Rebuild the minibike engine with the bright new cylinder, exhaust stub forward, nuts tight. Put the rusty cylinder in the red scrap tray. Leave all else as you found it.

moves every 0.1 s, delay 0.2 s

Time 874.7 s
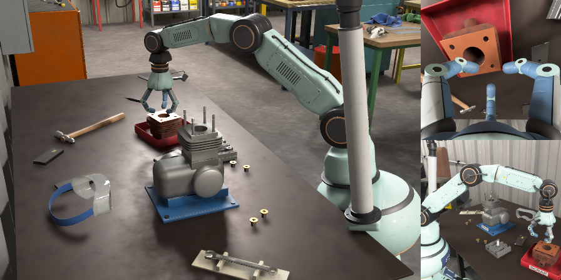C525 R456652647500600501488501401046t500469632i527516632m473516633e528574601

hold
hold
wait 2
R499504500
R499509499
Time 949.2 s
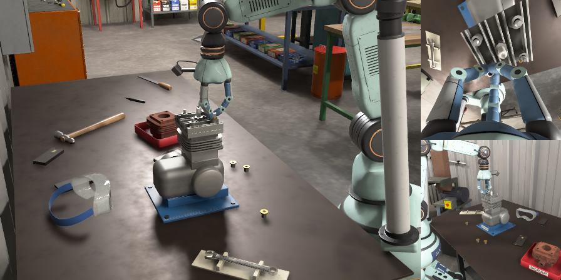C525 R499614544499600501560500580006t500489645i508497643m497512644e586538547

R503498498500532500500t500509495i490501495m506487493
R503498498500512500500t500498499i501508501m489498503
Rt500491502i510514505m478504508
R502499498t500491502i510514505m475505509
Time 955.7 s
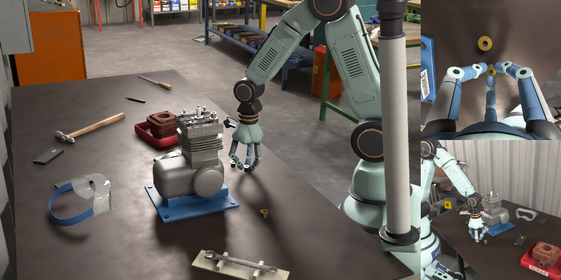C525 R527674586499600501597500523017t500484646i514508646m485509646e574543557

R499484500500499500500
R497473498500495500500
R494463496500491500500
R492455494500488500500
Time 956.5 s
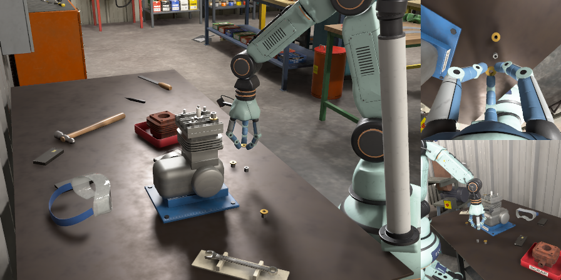C525 R522649583499600501590501543017t500484646i514508646m485509646e589538549

R489448493500485500500
R488447492500484500500
R485449490500483500500
R477457485499483500500
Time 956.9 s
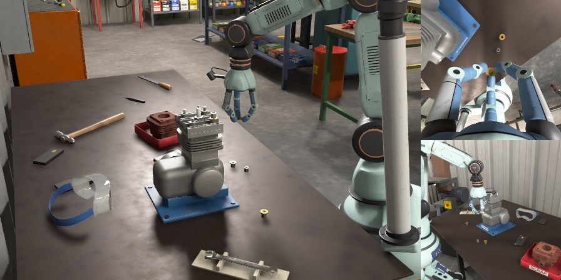C525 R518628580499600501580500560017t500484646i514508646m485509646e594537547

R468464479499482499500
R461477474500483499500
R456486470500484500500
R455491469500484500500
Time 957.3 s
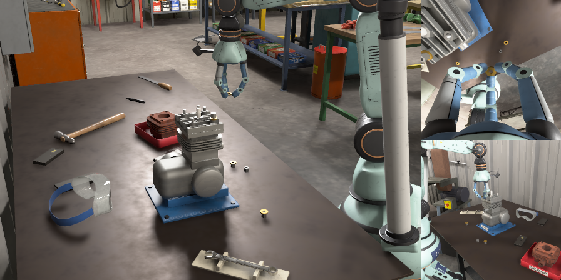C525 R507607572499600501559500581017t500484646i514508646m485509646e588538548

R455493469499484500500
R459498472499485500500
R467504478500487501500
R481510487500490501500
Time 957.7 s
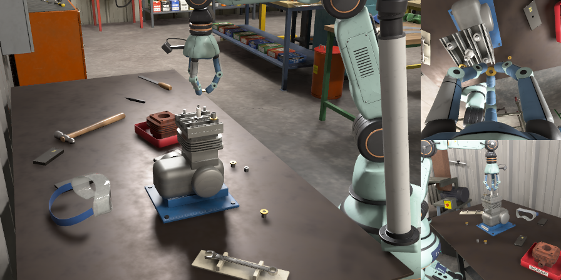C525 R490603561500600501540499592017t500484646i514508646m485509646e576542549

R494514495499493501500
R500510500
hold
hold
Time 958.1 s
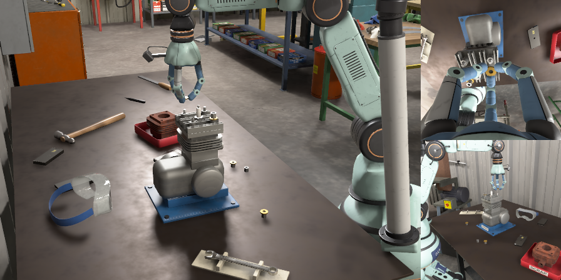C525 R480606554500600501525499597017t500484646i514508646m485509646e567545548

R500500500
hold
hold
Rt500503499i495498498m504496498
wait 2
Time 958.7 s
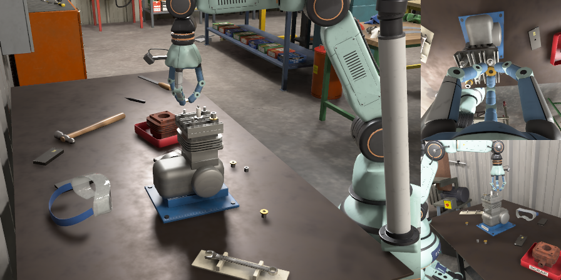C525 R480607555499600500525500597017t500484646i514508646m485509646e567545548

R500506499
R500511499m505498498
R500513499
R500511499
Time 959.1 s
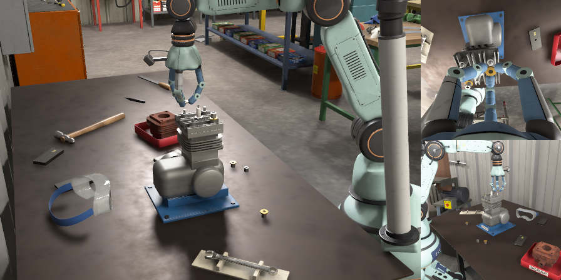C525 R480609554499600500525500597017t500484646i514508646m484508646e567545548

R500508500
R500505500
R500504500
R500505500
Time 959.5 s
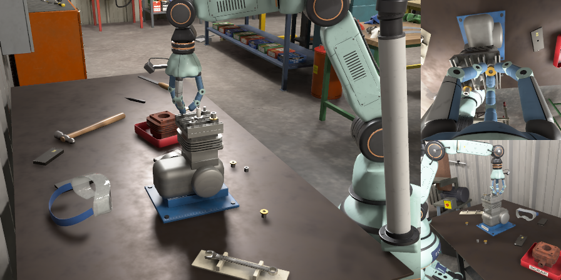C525 R480613554499600500525500597017t500484646i514508646m485508646e567545548

R500506500
R500506500
hold
hold
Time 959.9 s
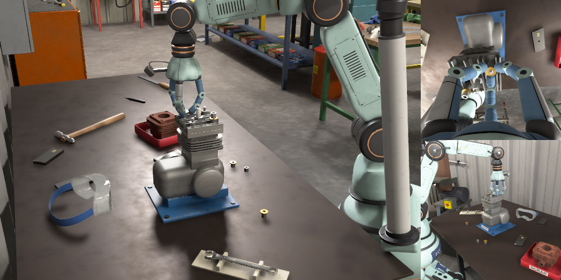C525 R480616554499600500525500597017t500484646i514508646m485508646e567545548

hold
hold
Rt500502499i498498499m503499499
Rt500501500i499500500m501500500
Rt500498500i502501500m498501500
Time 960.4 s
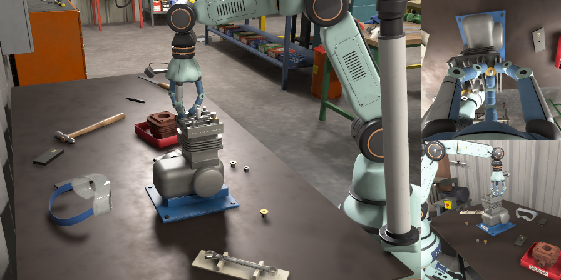C525 R480616554499600500525500597017t500484646i514508646m485508646e567545548

Rt500496500i503502500m496502500
hold
Rt500497500i503502500m498501500
hold
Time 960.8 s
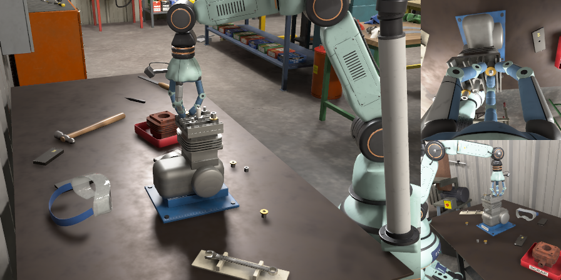C525 R480616554499600500525500597021t500482647i515509647m483509646e567545548

hold
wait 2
R500494500t500502499i497498499m502499499
R500487500500499500500t500504498i495497498m505498498
R500479500500495500500t500502499i498499499m502499499
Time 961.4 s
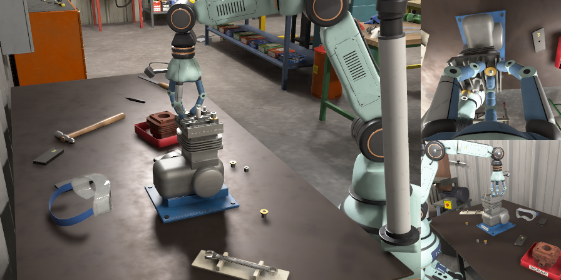C525 R480616554499600500525500597027t500479647i518511647m481510646e567545548

R503475502500489500500t500503500i497498499m504498499
R515479510500479500500t500502500i498499499
R528488520500471500500
R538496527500467500500t500500501i500500501m499500501
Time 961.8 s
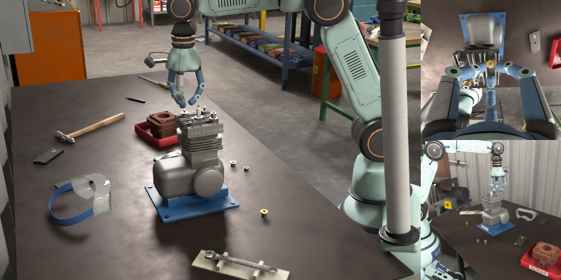C525 R481607555499600500512500599019t500482646i515509645m485509645e570544548

R543502531501465500500t500498501i503502502m497502502
R543505531501465499500
R542508530500465499500i502501501
R540517528500462499500
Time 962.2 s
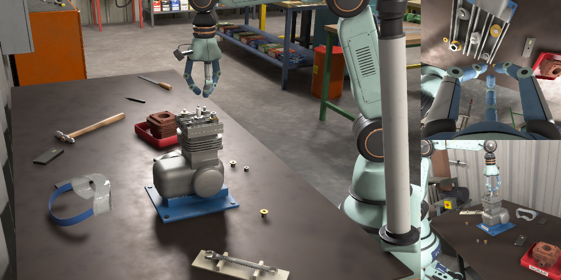C525 R496605565498600501469499595018t500483646i514508646m485508646e582539549

R535527525501460500500
R525538518501462500500
R518547512501463499500
R512551509501464499500
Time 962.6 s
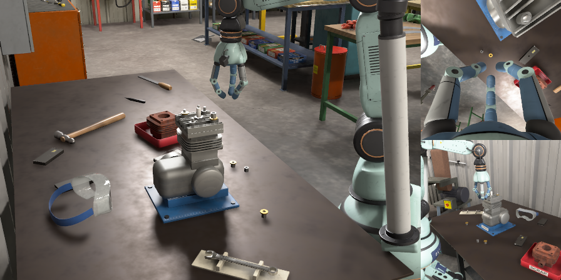C525 R514613577499600500423499564022t500481646i516509647m483510647e595537547

R511552508501464500500
R511553508500464500500
R511551507500466500500
R511552508501465500500
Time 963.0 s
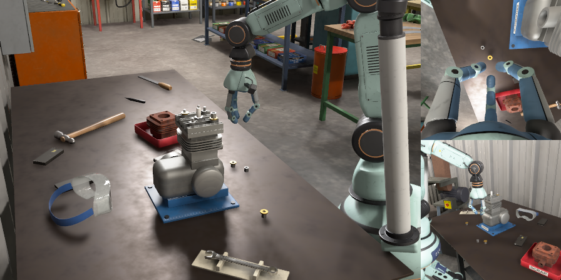C525 R521637582499600501400499508022t500481646i516509647m483510647e591537548

R510550507501466500500
R508544505500471500500
R505537504500475500500
R502526502501482501500
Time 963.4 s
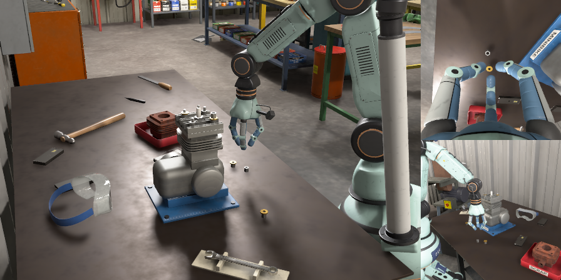C525 R525657585500600501407500463022t500481646i516509647m483510647e584539552

R501517500501488501500
R501507500
R501502500
R500500500500500500500
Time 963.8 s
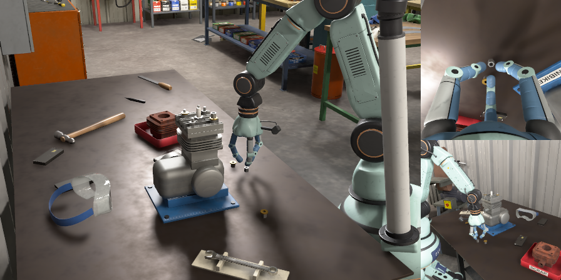C525 R526670586499600501422500437022t500481646i516509647m483510647e577542556

hold
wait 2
R500503500500496500500
R499506500500493500500
R499508500500494500500
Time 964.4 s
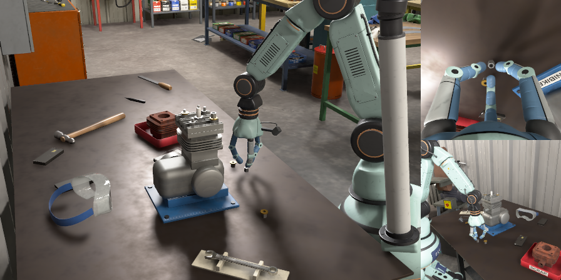C525 R526670586499600501423500437022t500481646i516509647m483510647e576542556

R500509500500495500500
R500509500
R500508500
hold
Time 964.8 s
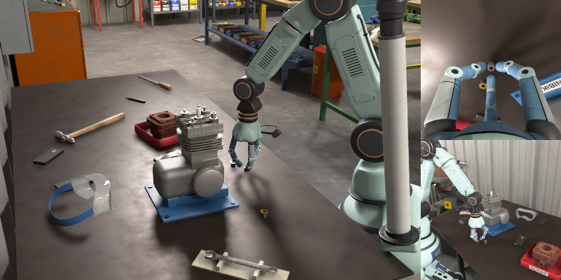C525 R526673586499600501428500430022t500481646i516509647m483510647e574543557

R500501500
Rt500505500i496498500m504497500
hold
Rt500505500i496497500m505497500
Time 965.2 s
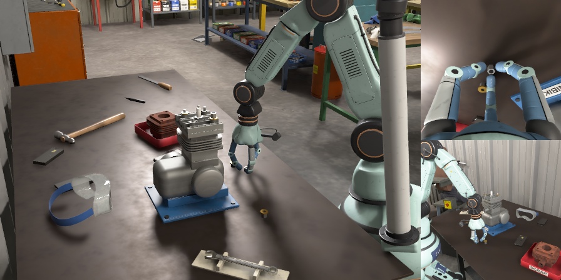C525 R526675586499600501429500430022t500481646i516509647m483510647e573544558

Ri497498499m503498499
Rt500509496i489493494m512494494
Rt500515492i481489488m518490488
Rt500512494i485491491m514492491
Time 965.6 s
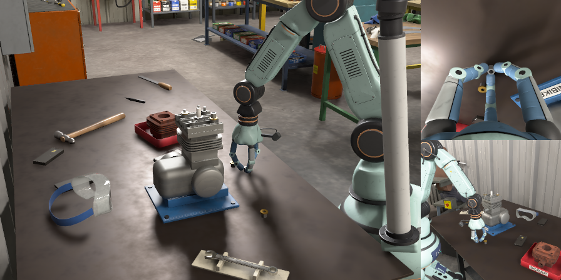C525 R526675586499600501429500430012t500486647i512507647m488507646e573544558

Rt500512493i484491490m515491490
Rm514492491
hold
Ri484490490m515491491
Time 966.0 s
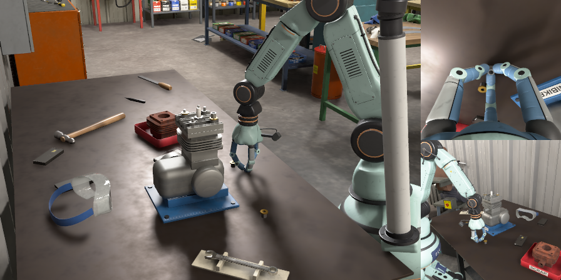C525 R526675586499600501429500430008t500488646i511506646m490505645e573544558

R500499500t500513493i483490489m515491490
R500494500
R499487499500498500500
R498477498500493500500
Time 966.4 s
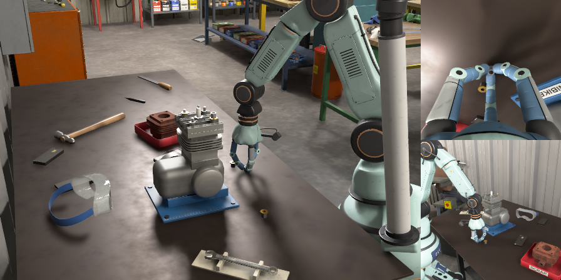C525 R526675586499600501429500430008t500488645i511506646m490505645e573544558

R496469497500486500500
R493460495500479499500
R491453494500475499500i482489488m517490489
R491450494500473500500t500516491i480487486m519489487
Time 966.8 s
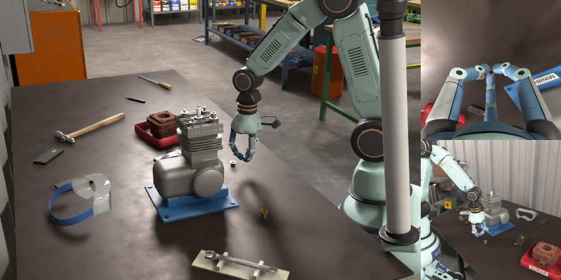C525 R525664585499600501440500420008t500489645i511506646m490505645e579541555

R491449493500471500500t500518490i478486484m521488485
R491449493500472500500t500519489i477486483m522487484
R491449494500472499500
R491450494500472499500t500518489
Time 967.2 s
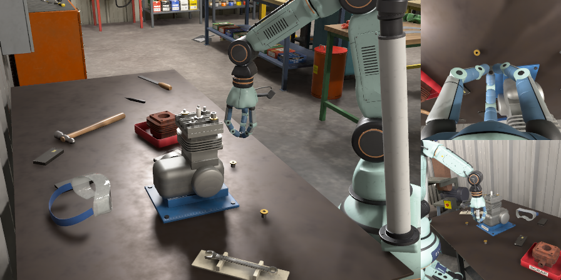C525 R520639582499600501482501402007t500489645i510506645m490505645e591537548

R489449493499471500500
R486451491499470500500
R481455487500469500500
R472466481500469500500
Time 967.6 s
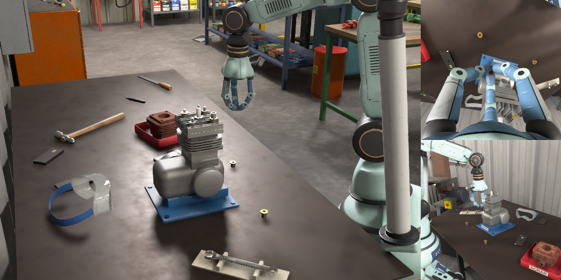C525 R516616578499600501526501404007t500489645i510506645m490505645e595536546

R463476475500468500500
R459487472500470499500
R457492471500472500500
R457494471499473500500
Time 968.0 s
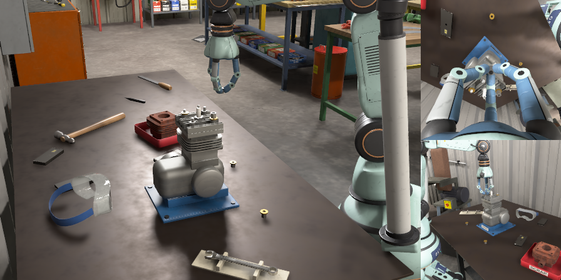C525 R503605570499600501563502423007t500489645i510506645m490505645e590538548

R459495471499473500500
R466501476499475501500
R476508483500478501500
R488512491500484500500
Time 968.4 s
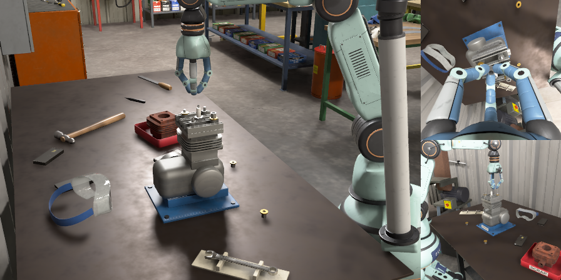C525 R485602558500600501589500455007t500489645i510506645m490505645e573543549

R496513497499490500500t500513493i484489489m516491490
R500508500499495501500t500512494m515492491
hold
hold
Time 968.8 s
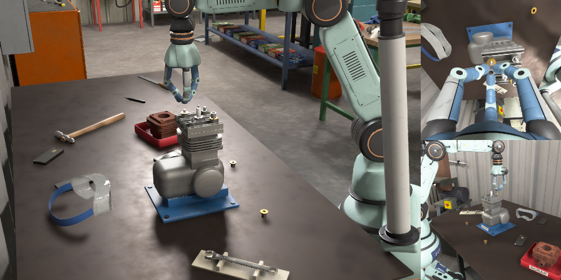C525 R480607554500600501597500475007t500489645i511506646m490505645e567546548

Rt500513493i485490490
hold
Rt500512493m514492491
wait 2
R500505500
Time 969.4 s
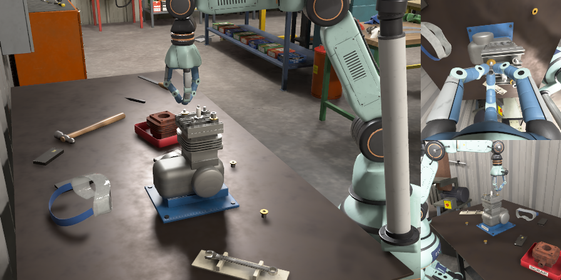C525 R480607554499600501597501475008t500488646i511506646m490505645e567545548

R501509500
R501509499t500513493i484490490m515491491
R500506499
R500505500
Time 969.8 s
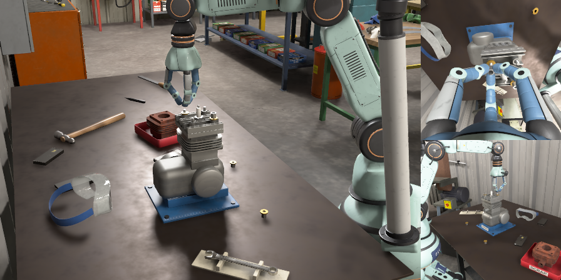C525 R480609554499600501597501475008t500488646i511506646m490505645e567545548

R500505500
R500504500
R500503500
hold
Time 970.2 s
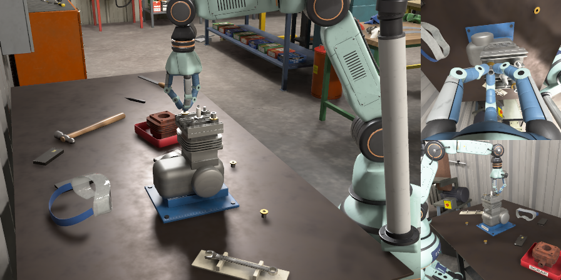C525 R480612554499600501597501475008t500488646i511506646m490505645e567545548

Ri484489489m516491489
Ri485490490m515492490
hold
R500501501500504500500t500515491i482488487m518490488
R500501501500524500500t500513493i485490490m515491490
R500501501500544500500t500515492i483489488m517490488
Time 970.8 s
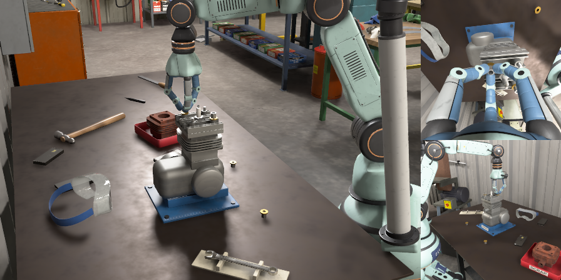C525 R480613554499600501597501475008t500488646i511506646m490505645e567545548

R500501501500554500500t500517491i480487486m520488486
R500501501500556500500t500519488i477486483m522487483
R500501501500557500500
R500501500500556500500t500518489i478486484m522487484
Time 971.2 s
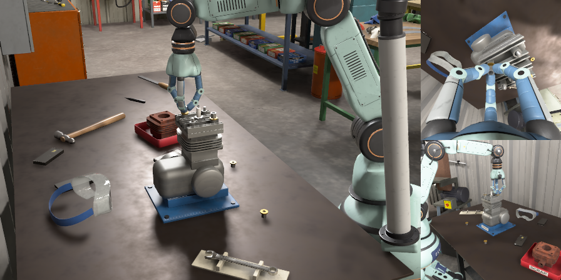C525 R480613554499600501561501421007t500489645i510506645m490505645e567545548

R500501500499556500500
R500501500499556500500
R500501500500556500500
R500501500500556499500
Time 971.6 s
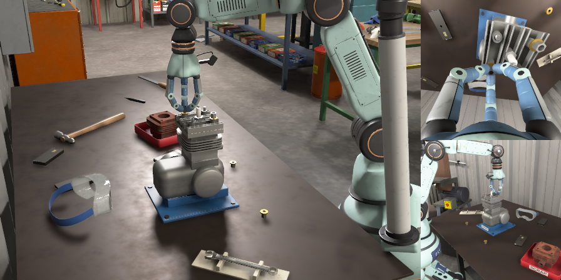C525 R480613554499600501482500402007t500489645i510506645m490505645e567545548

R500501500499556500500
R500501500500557500500
R500501500500556500500
R499501500500556500500
